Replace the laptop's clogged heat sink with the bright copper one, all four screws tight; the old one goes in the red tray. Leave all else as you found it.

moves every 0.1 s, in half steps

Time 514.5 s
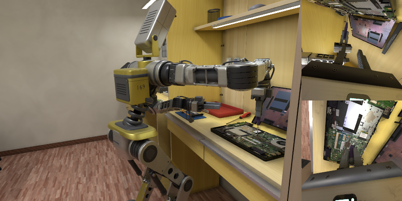C513 R618569458500600500556500583013e572517402 L584563485590500457543500590036e502581571

R500506500498380500500e500504498
R500506498500380500500
R500506498500378500500
R500506498500378500500
R500506498498380500500
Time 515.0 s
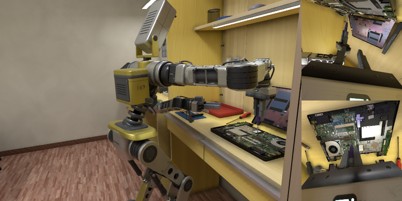C513 R618569458500600500449500586013e572517402 L584563485590500457543500590036e502581571

R500506498498380500500
R500506498500380500500e502506500
R502506498500380500500
R502506500498380500500
R500506500498380500500
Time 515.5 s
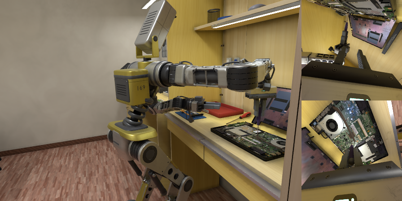C513 R618569458500600500400500503013e572517402 L584563485590500457543500590036e503582571

R500506500500378500500
R500506500500378500500
R502506500500380500500
R502506500498380500500
R500506500498380500500
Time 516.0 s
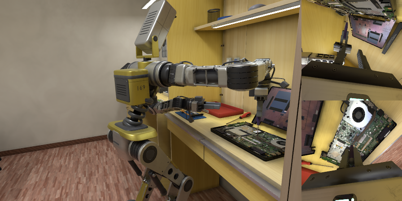C513 R618569458500600500464500407013e572517402 L584563485590500457543500590036e503582571

R500506500500380500500e502506500 Le500498500
R500506500500380500500
R500506500500380500500
R500506500498388500500
R500504500500428500500
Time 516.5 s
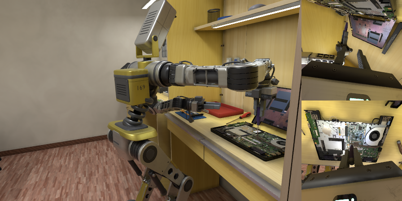C513 R618569458500600500563500422013e572517402 L584563485590500457543500590036e503582571

R500502500
R500502500500494500500
hold
hold
hold
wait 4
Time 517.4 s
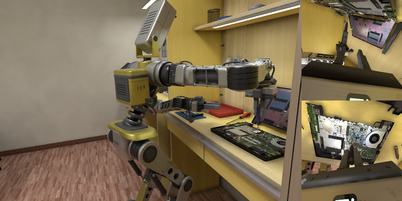C513 R618569458500600500567500426013e572517402 L584563485590500457543500590036e503582571

hold
R500500500
R500498500
hold
R500496500
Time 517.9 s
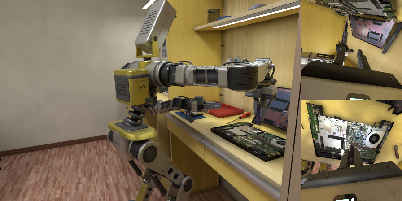C513 R618569458500600500567500426013e572517402 L585563485590500457543500590036e503582571

R500492500
R500488500
R500484500
R500482500
R500482500
